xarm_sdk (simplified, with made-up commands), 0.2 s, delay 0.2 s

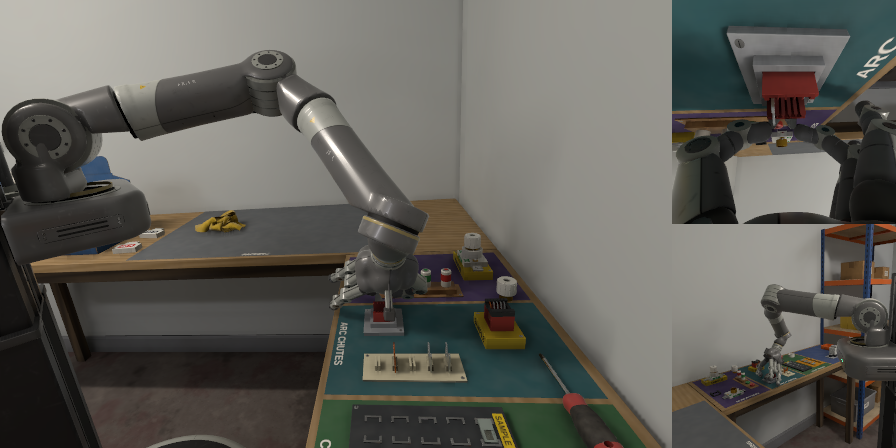R 531 -297 36, 37 53 -76, -75 66 9, 27, tips 0 -28 158, 30 100 174, 0 22 160, -30 106 171. Base. Camera 71 -812 414, 54 78 -30, 80 -59 -8
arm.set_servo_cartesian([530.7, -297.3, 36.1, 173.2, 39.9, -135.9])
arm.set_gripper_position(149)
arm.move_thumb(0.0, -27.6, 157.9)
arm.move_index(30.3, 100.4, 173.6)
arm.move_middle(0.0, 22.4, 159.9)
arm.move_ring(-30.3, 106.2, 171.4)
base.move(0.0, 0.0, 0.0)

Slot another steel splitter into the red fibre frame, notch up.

arm.set_servo_cartesian([527.0, -301.2, 36.4, 173.1, 39.9, -135.8])
arm.set_gripper_position(67)
arm.move_thumb(0.0, -24.0, 156.6)
arm.move_index(30.3, 100.8, 173.5)
arm.move_middle(0.0, 18.0, 158.0)
arm.move_ring(-30.3, 111.3, 168.3)
base.move(0.1, 0.0, 0.0)
